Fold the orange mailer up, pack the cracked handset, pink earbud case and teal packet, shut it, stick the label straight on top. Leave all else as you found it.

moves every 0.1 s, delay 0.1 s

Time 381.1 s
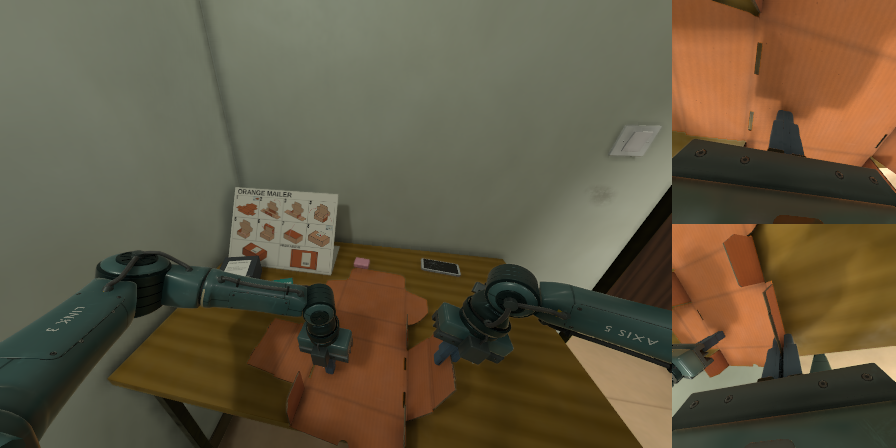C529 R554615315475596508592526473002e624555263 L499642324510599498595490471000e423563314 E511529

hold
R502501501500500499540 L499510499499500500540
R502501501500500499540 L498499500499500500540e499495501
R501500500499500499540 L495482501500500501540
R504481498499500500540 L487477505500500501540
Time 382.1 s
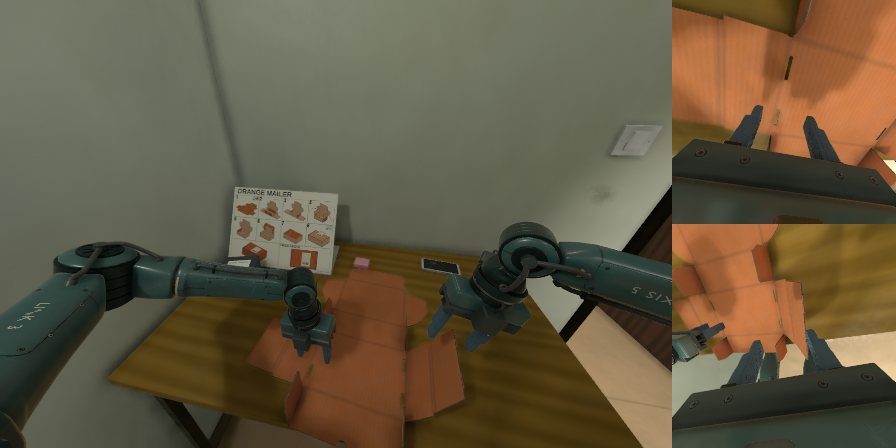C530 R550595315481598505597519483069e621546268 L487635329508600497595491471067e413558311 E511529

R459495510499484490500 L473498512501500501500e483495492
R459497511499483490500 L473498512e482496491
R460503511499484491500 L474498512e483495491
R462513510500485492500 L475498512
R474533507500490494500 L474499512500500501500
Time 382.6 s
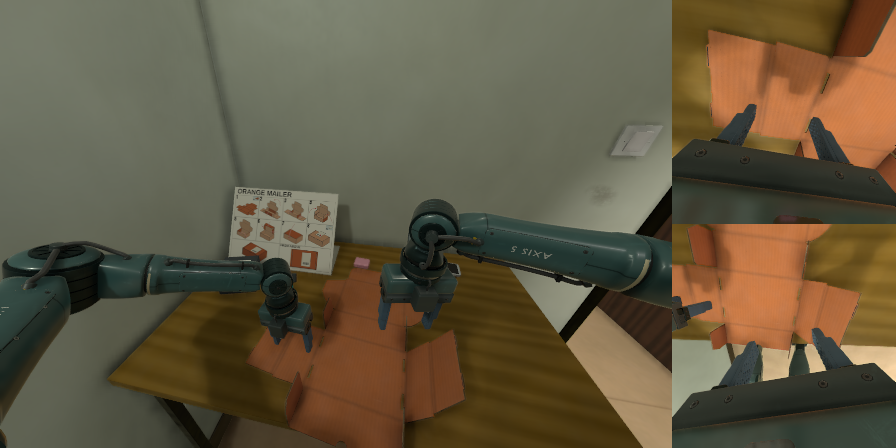C530 R530596321498600500599502511075e599542288 L473634335508600498595492471075e404555306 E511529

R488552503 L474499512
R498565500 L475500512
R501567499 L476502512500500501500
R500567499 L479509510
R500566499 L485517506
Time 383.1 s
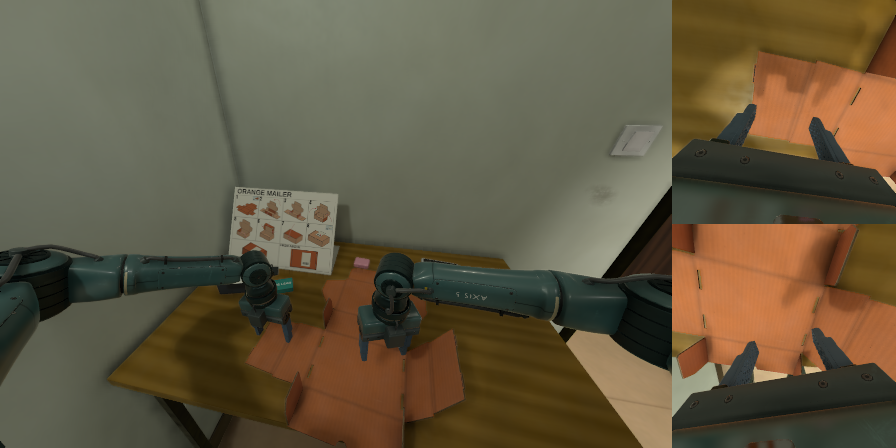C530 R527627322500600500599500514075e593558290 L460635342506600498596493471075e398555302 E511529

R500552499 L492520503501500501500
R501529500 L498517501
R500513500 L502514500
R500509500 L503511499
R500506500 L506507498
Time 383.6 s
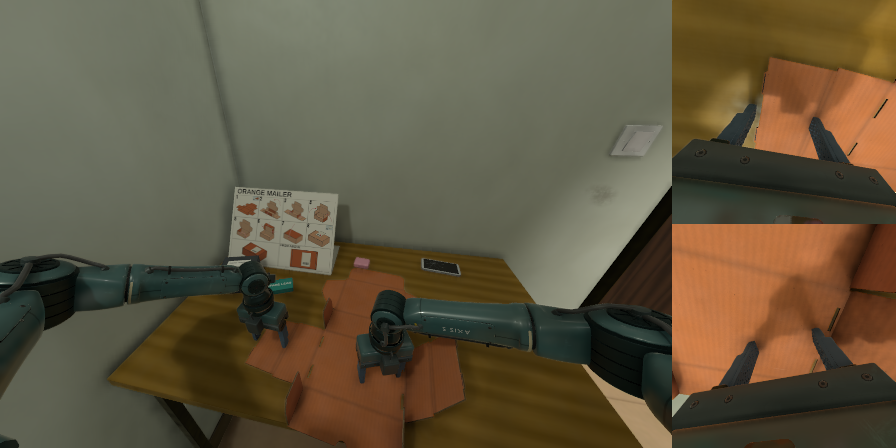C529 R527642322500600500599500514075e591566290 L459643342505600499596495471075e399558303 E511529

L510505497e507501505
L511502496e505499504
L510497496e502498502
L507490498
R500506499 L507483498
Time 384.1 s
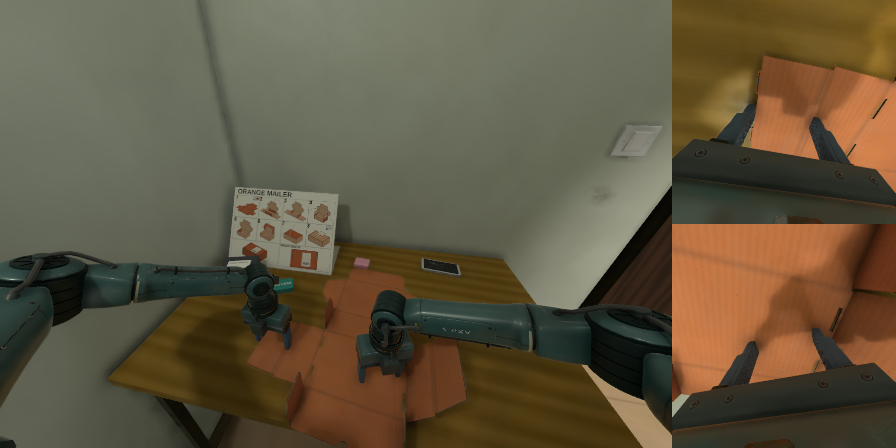C529 R527642322500600500599500514076e591566289 L461642342504600499596496471076e401557304 E511529

L510477498499500498500
L515473496
L523471494
L529473492
L524476494499500497500
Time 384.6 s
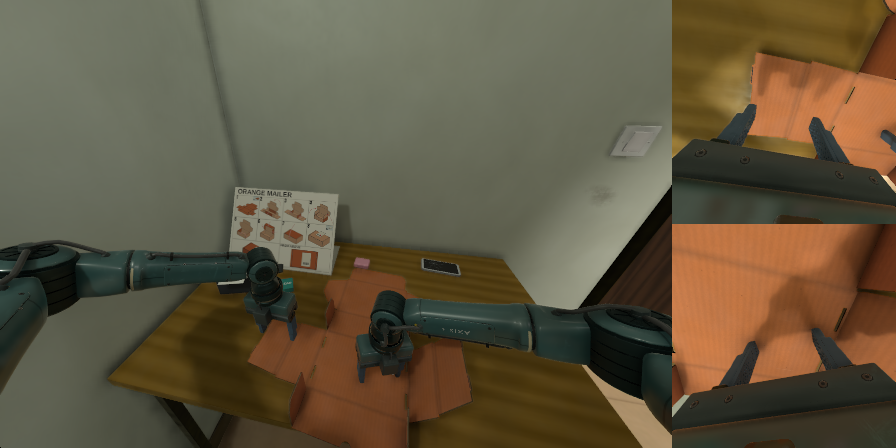C529 R526642322500600501599500514075e591566290 L469629339505600499596495471075e402553306 E511529

L510480497498500496500
L487496505498500495500e485495490
L467516510498500495500
L463536511499500495500
L475546507499500495500
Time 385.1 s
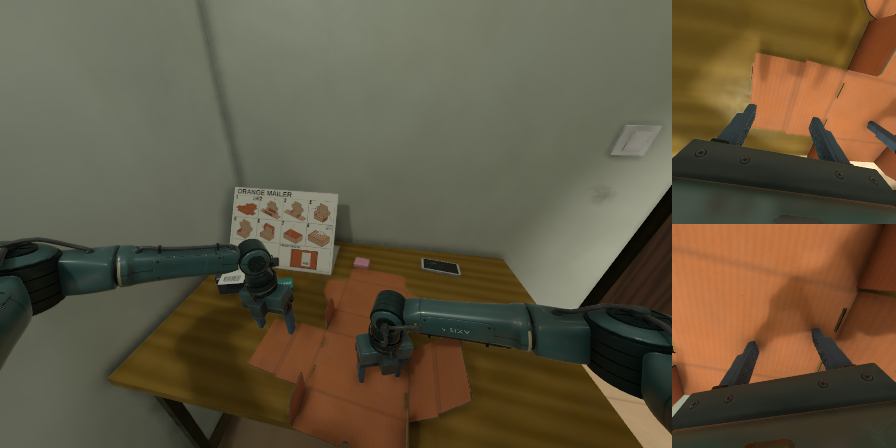C529 R527642322500600501599500514075e591565290 L462631342513599496595486472075e396553301 E511529

L487537504499500497500
L496516502
L500503501
hold
hold
L503501500501500504500
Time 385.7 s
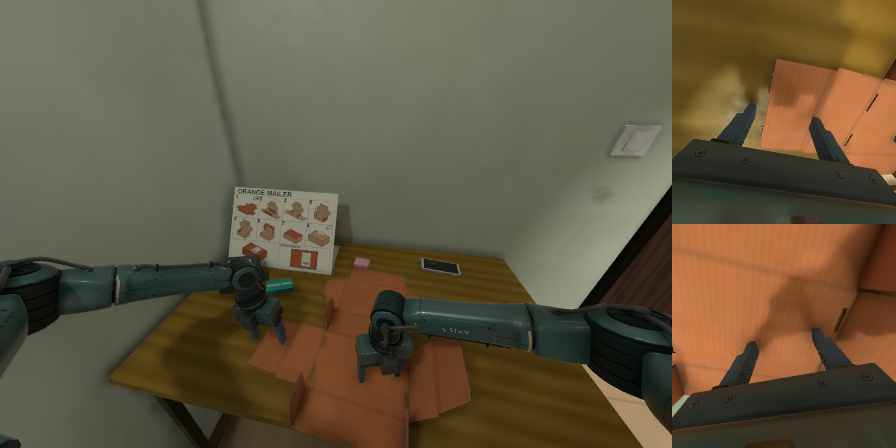C529 R526642322500600501599500514075e591565290 L458640342516599495594483472075e396557300 E511529

L506502500503499509500
L506504500503499509500
L503505500
L502507500500500502500
L504508499
